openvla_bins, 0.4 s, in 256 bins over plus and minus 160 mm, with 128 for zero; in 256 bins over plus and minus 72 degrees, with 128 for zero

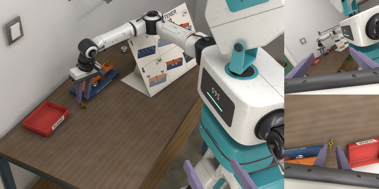R -254 14 1724, -17 74 65, -73 35 -59, 30. L 182 186 1055, -27 -55 79, 94 2 34, 128. Base. Camera 1157, 0 -78 -63

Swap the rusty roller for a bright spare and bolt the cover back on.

142 79 139 135 138 156 65 128 128 128 128 128 128 255 128 128 128
